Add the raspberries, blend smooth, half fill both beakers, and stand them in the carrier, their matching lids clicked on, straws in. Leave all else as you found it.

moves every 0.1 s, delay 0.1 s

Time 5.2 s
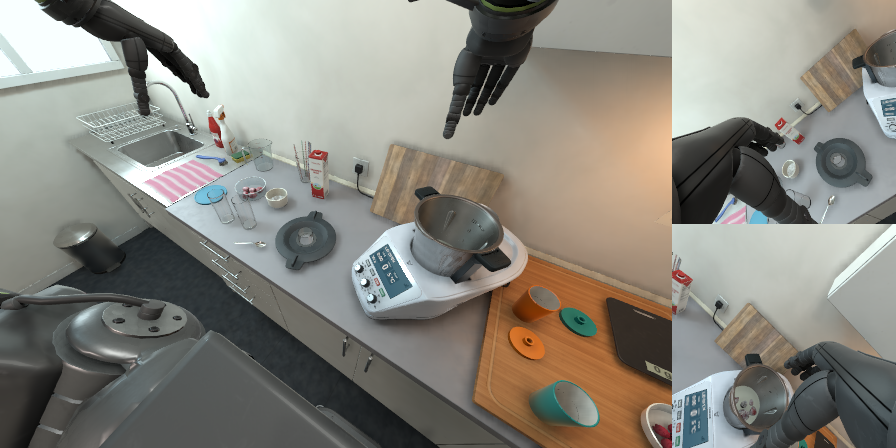C545 R542529333500600500550500587081t513490603i518589604m503590605r489590602l476588586e565487244 L436528350500600500450500413080t513510603i518411604m503410605r489410602l476412586e395509266 E530545

hold
L498501500500499499500
L490509504498495497500e494509505
L479522511496488494500e487521511
L468540521492481491500e481535519
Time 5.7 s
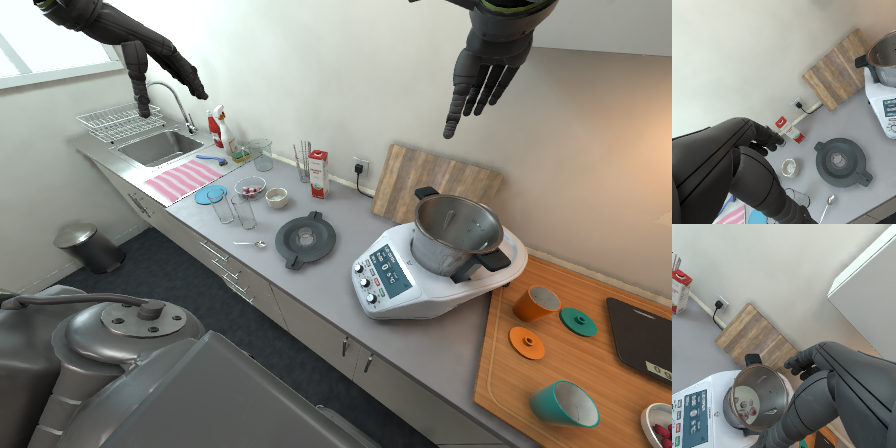C545 R542529333500600500550500587081t513490603i518589604m503590605r489590602l476588586e565487244 L434530351502600499453500412080t513510603i518411604m503410605r489410602l476412586e394509267 E530545

L463561531489475490500e478548528
L466582540485471489500e480559538
L479599547483469491500e486568549
L500610551482469495500e497571560
L524612553484471500500e510570569
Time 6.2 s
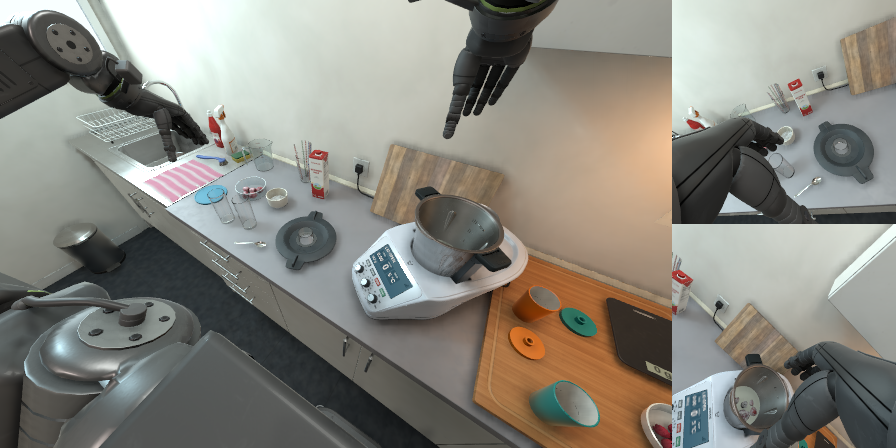C545 R542529333500600500550500587081t513490603i518589604m503590605r489590602l476588586e565487244 L422561366521596484488486402080t513510603i518411604m503410605r489410602l476412586e387530279 E530545

L547605553488474506500e525560574
L566588552495478512500e540549576
L576568550503482517500e550537573
L578545546511485518500e556520567
L575523542518489518500e557505557
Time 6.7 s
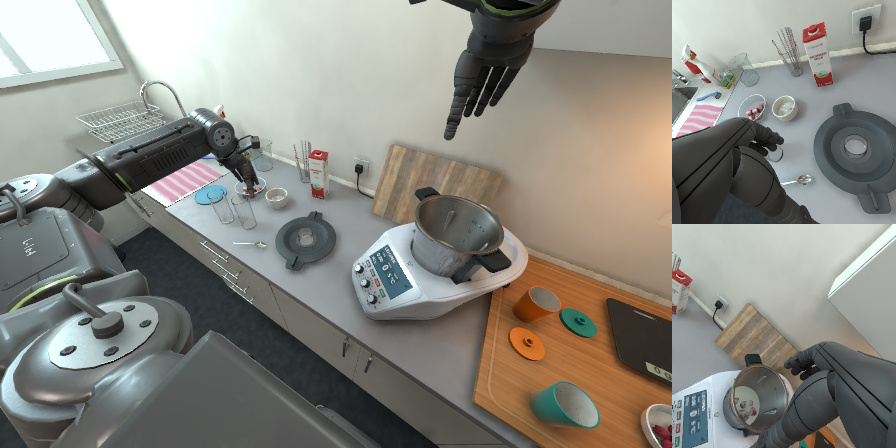C546 R542530333500600500550500587081t513490603i518589604m503590605r489590602l476588586e565487243 L443601388517596479524475406080t513510603i518411604m503410605r489410602l476412586e397555308 E530545

L565504536521492516500e553496545
L553493529521495513500e545493534
L539489520517497509500e534493523
L524491511512499506500e521495513
hold
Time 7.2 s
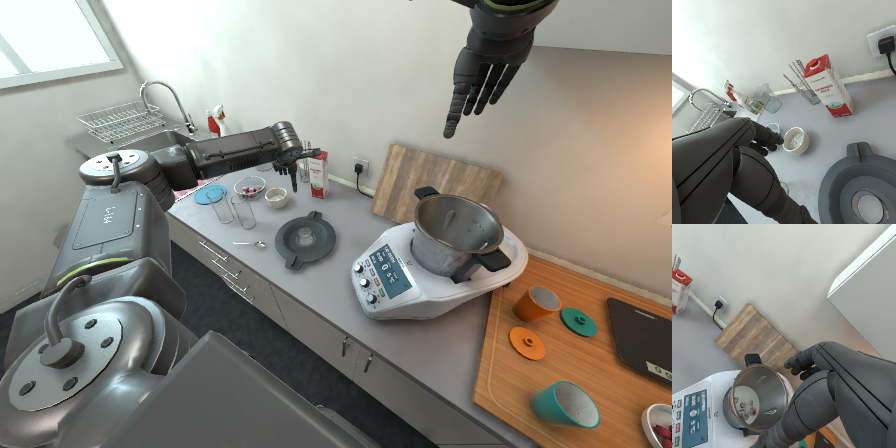C546 R542529332500600500550500587081t513490603i518589604m503590605r489590602l476588586e564486243 L465602403498600505535505407080t513510603i518411604m503410605r489410602l476412586e417554326 E530545

hold
hold
L501499498
hold
hold
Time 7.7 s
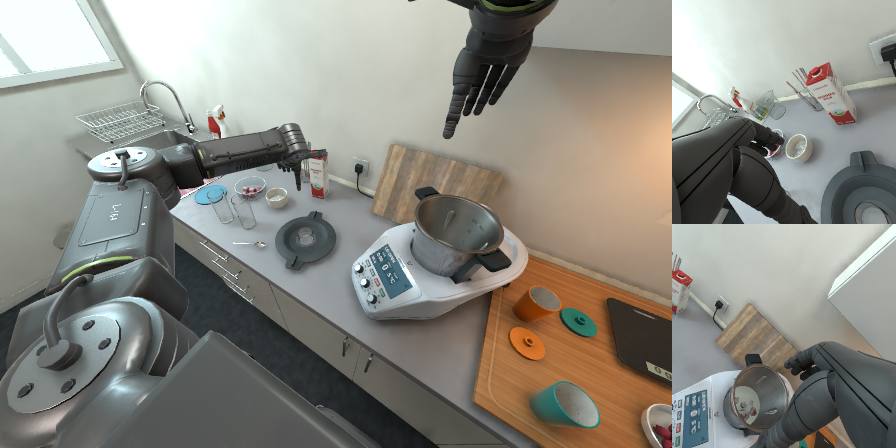C546 R542529333500600500550500587081t513490603i518589604m503590605r489590602l476588586e565486243 L467602404497600508535509407080t513510603i518411604m503410605r489410602l476412586e419553328 E530545

hold
L501498498
L501498497
hold
L501498497
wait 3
R500500498
R499502498500499501500
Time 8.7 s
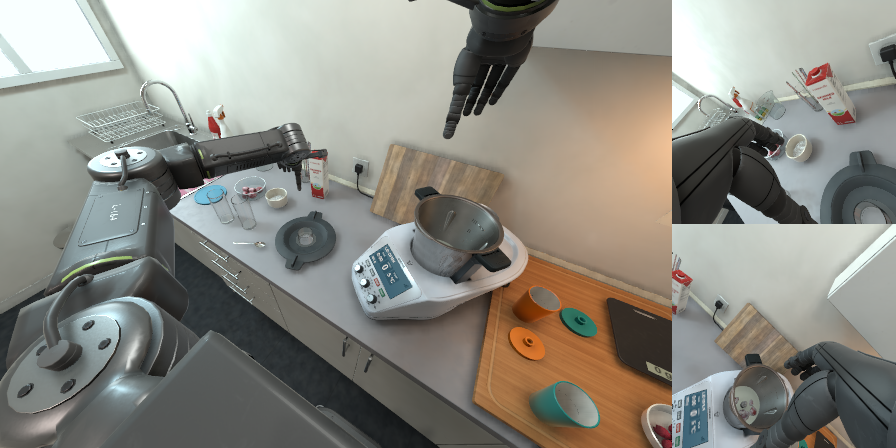C546 R542529333500600500550500587081t513490603i518589604m503590605r489590602l476588586e565487243 L468601403497600508535509407080t513510603i518411604m503410605r489410602l476412586e419553328 E530545

R496507499499497501500
R494512500498495502500e510509512
R491518501497493504500e515514516
R488522502496491506500e520519520
R485526502496489507500e523523522
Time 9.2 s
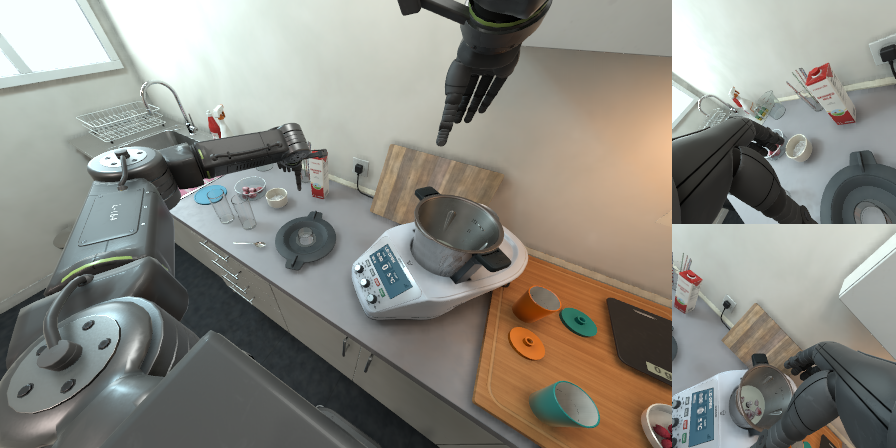C545 R540533333498600498546503589081t513490603i518589604m503590605r489590602l476588586e567489246 L468601404497600508535509407080t513510603i518411604m503410605r489410602l476412586e419553328 E530545

R482529501496487509500e527528525
R480530500496486511500e530534526
R479529500497485513500e533540527
R480527499499485515500e535547527
R483524500501485517500e537555525
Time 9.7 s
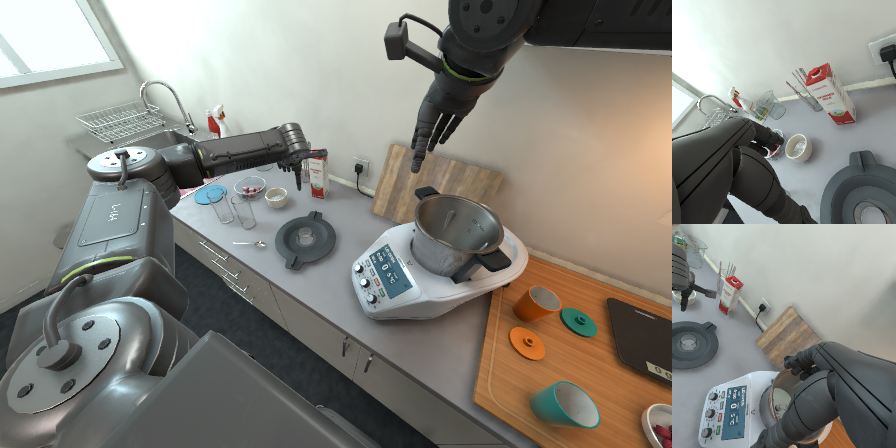C546 R531545334486599490527514595081t513490603i518589604m503590605r489590602l476588586e579500255 L468601403497600508535509407080t513510603i518411604m503410605r489410602l476412586e419553328 E530545

R487521500503487519500e537563523
R494517501504489521500e537570518
R502514503506492522500e535576513
R512512504508496523500e533581506
R525512506510500523500e530586499
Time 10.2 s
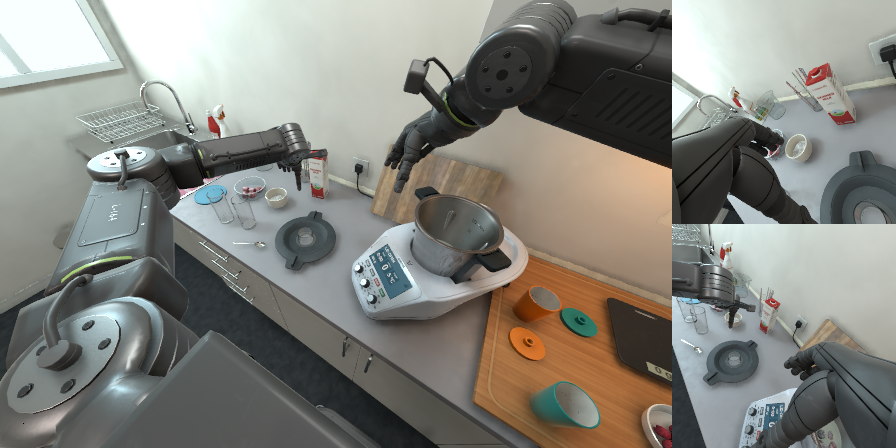C546 R525554335462592489505514599081t513490603i518589604m503590605r489590602l476588586e594526263 L468601403497600508535509407080t513510603i518411604m503410605r489410602l476412586e419553328 E530545

R539514508511505523500e527590489 Le502499502
R553518508511511522500e523592479
R567525506511516519500e518592469
R581533502510521516500e513588460
R592542496509525512500e508583451
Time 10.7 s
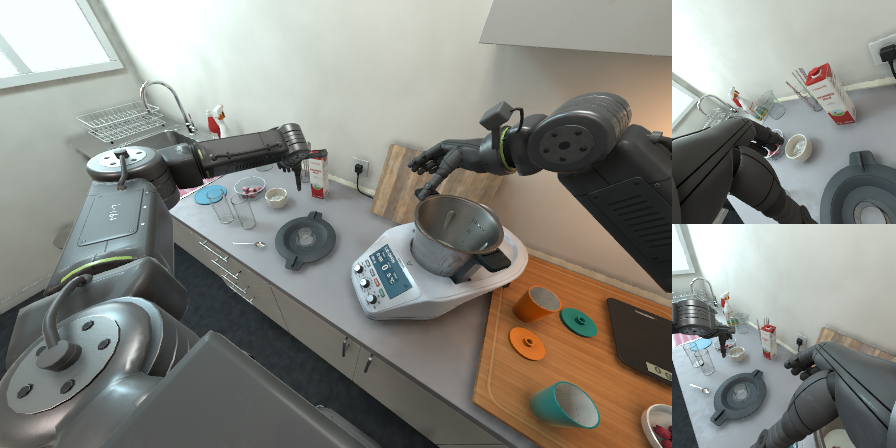C546 R541560340435575507511500599081t513490603i518589604m503590605r489590602l476588586e606563258 L467601403497600508535509407080t513510603i518411604m503410605r489410602l476412586e419553327 E530545

R601550486506529508500e503577442
R607558474504532504500e499569435
R611563461501534499500e495560429
R610566448498534495500e492549426
R607564435495534491500e489538424
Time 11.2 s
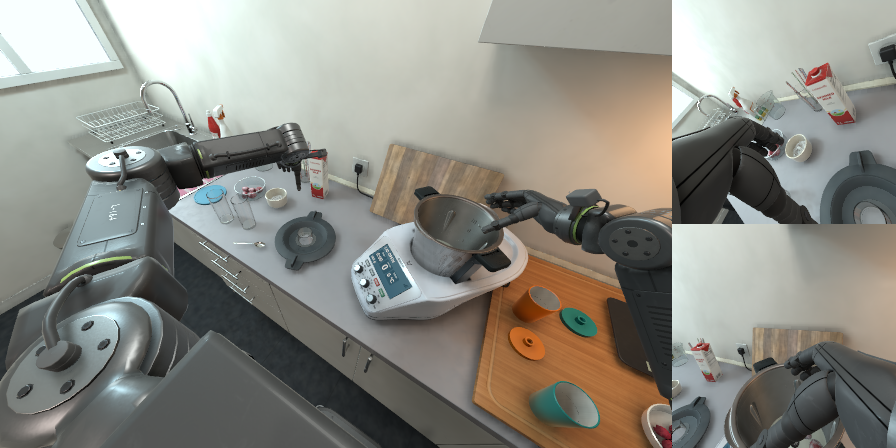C546 R583580335437565541551494586081t513490603i518589604m503590605r489590602l476588586e607595233 L467601403497600508535509407080t513510603i518411604m503410605r489410602l476412586e418553328 E530545

R601560424492533487500e488527424
R594552415489531483500e487517426
R585543410487528481500e487508430
R576532409486525479500e488500434
R566521410485523478500e489494439
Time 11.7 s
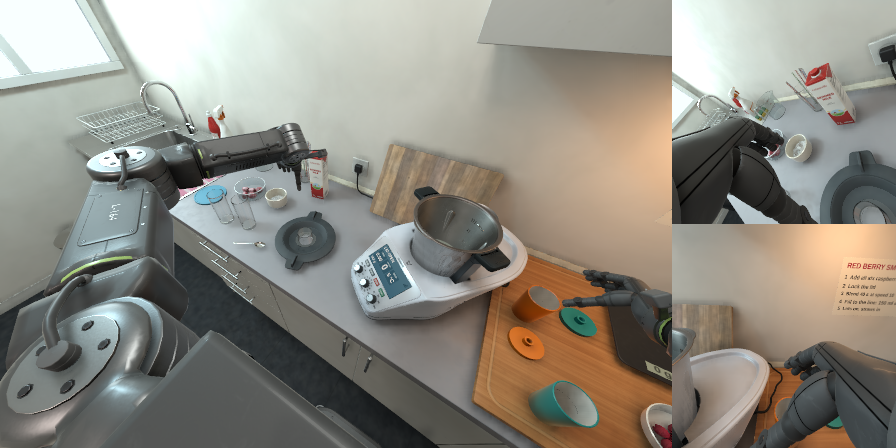C545 R627605304474579555583489555081t513490603i518589604m503590605r489590602l476588586e602607201 L467601404497600508535509407080t513510603i518411604m503410605r489410602l476412586e419553328 E530545

R556510414484520478500
R547501421484517479500
R540494429485514479500e494482458
R533489438486511480500e495480463
R526485447487509482500e497479469
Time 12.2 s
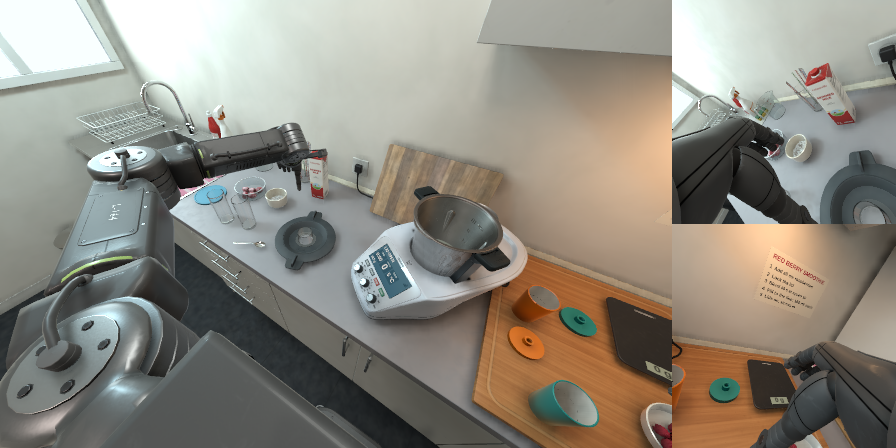C545 R653610269514591539589471534081t513490603i518589604m503590605r489590602l476588586e598603177 L467601404497600508535509407080t513510603i518411604m503410605r489410602l476412586e419553328 E530545

R520483456488507484500e498480475
R515483465490506486500e499483481
R512485473491504489500e500486485
R508488480493503492500e500489490
R505491486495502494500e501491493
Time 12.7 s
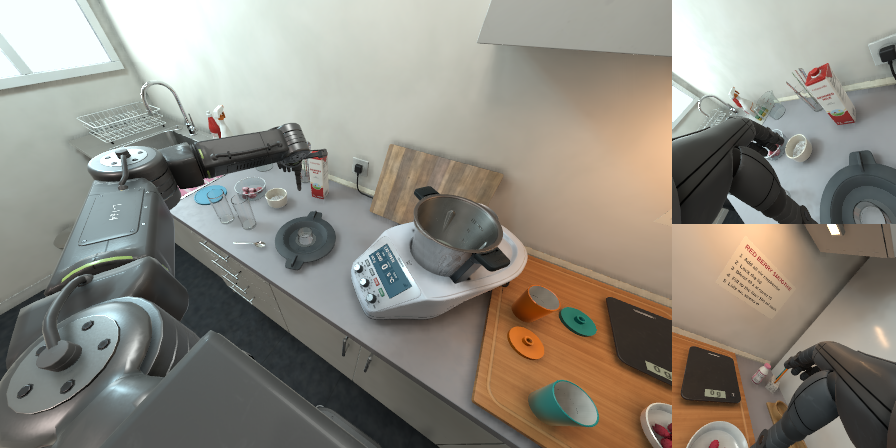C545 R663604250539590521584456531081t513490603i518589604m503590605r489590602l476588586e596595166 L467601404497600508535509407080t513510603i518411604m503410605r489410602l476412586e419553329 E530545

hold
hold
R500499498
hold
hold
hold
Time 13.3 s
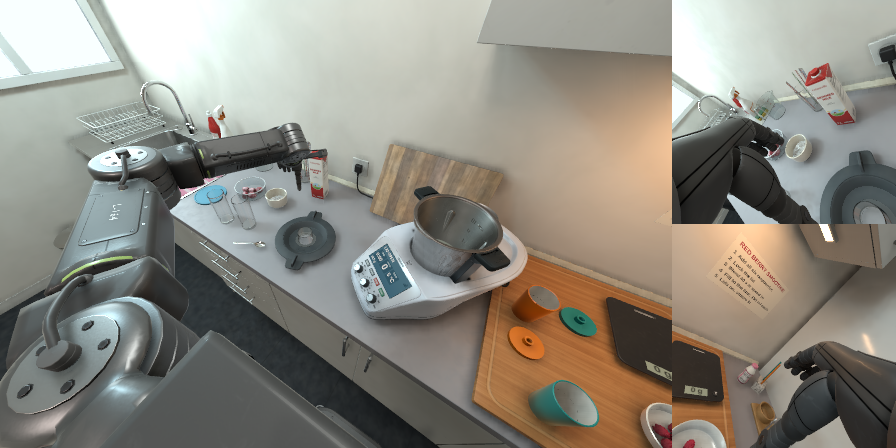C545 R665601246544588517582453532081t513490603i518589604m503590605r489590602l476588586e596593164 L467601404497600508535509407080t513510603i518411604m503410605r489410602l476412586e419553329 E530545

hold
hold
R498499498
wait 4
E493500
E471498
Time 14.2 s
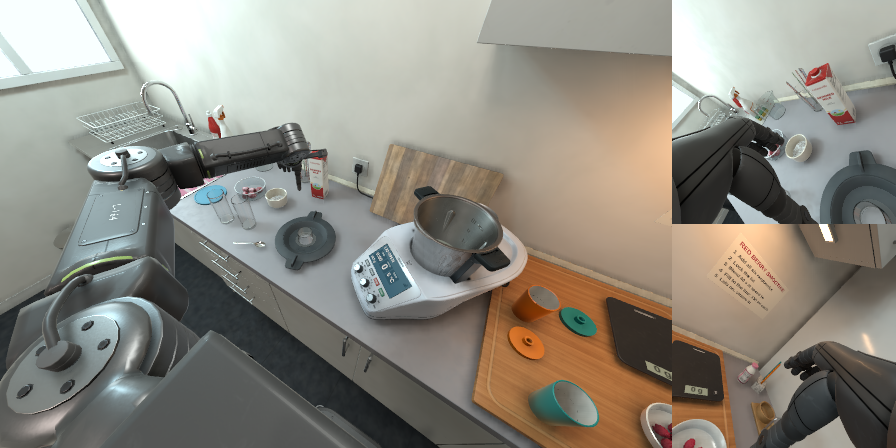C545 R664601246544588517582453532081t513490603i518589604m503590605r489590602l476588586e596593164 L467601404497600508535509407080t513510603i518411604m503410605r489410602l476412586e419553328 E530545

E438496
E407494
E389494
E391494
E411495
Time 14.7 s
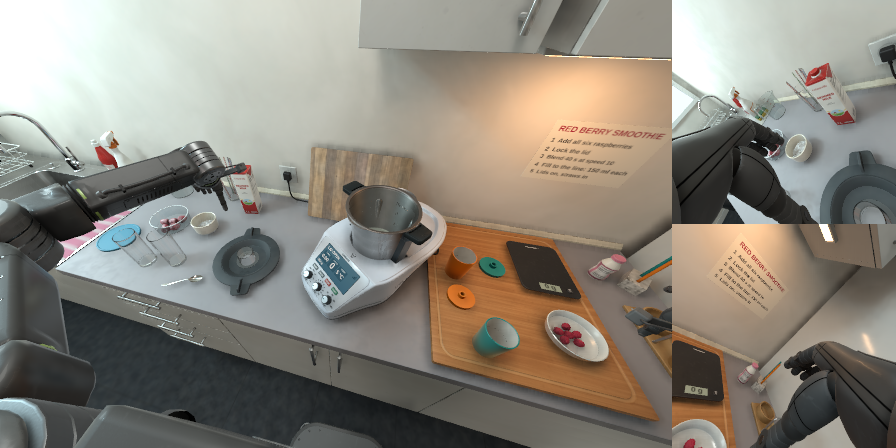C544 R646602308534588532564453561081t513490603i518589604m503590605r489590602l476588586e615593205 L404602378494600506568509427080t513510603i518411604m503410605r489410602l476412586e388554290 E507544

E445497
hold
hold
hold
hold
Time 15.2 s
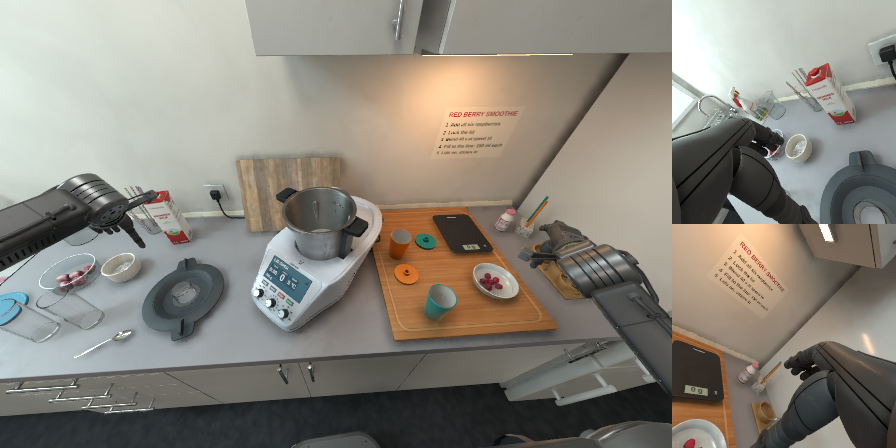C543 R623602341525588540547453575081t513490603i518589604m503590605r489590602l476588586e618594234 L370602349492600505584509447080t513510603i518411604m503410605r489410602l476412586e377554260 E493543

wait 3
Lr500502500
Li501500500m501500500r500521501l501508504
Li502500500r501546487l503534504
Lm502500500r502550465l506552486
Lr502532455l505543464
Ll503520464
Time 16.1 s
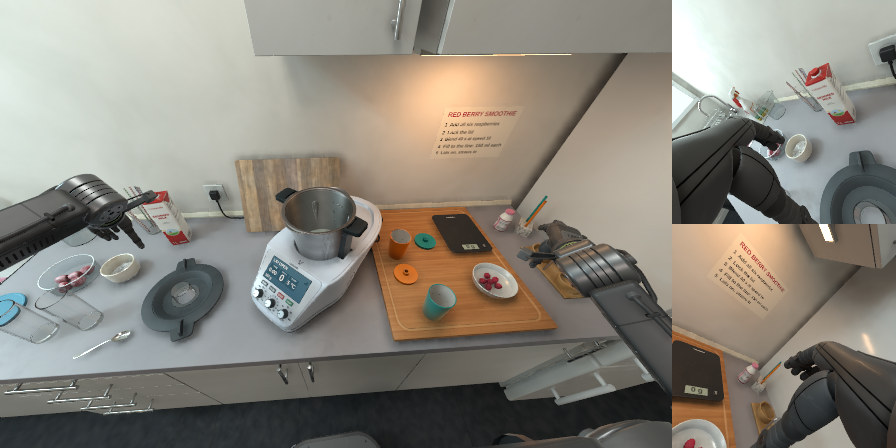C543 R623602341525588540547453575081t513490603i518589604m503590605r489590602l476588586e618594234 L370602349492600505584509447080t513510603i520411604m505410605r491462579l481458582e377554260 E493543

Ll500503478
Lr500500496
R500501499t500503501i500497501m500497500r500497500l500498501 L500501498t500497501i500506501m500503500l500500496
R500506499t500509501i500491501m500491500r500491500l500494503 L500505498t500495501i500508501m500505500
R500513498t500512501i500488501m500488500r500488500l500492504 L500512498i500507501m500505500
